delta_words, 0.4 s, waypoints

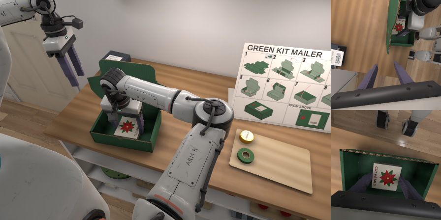R -145 626 463, 2 100 8, -98 0 21, 90. L -331 470 583, 8 99 -10, 2 -10 -99, 60. Base. Camera 647, 0 75 67, 100 0 0

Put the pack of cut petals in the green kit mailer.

R down 3 open 19 L right 0
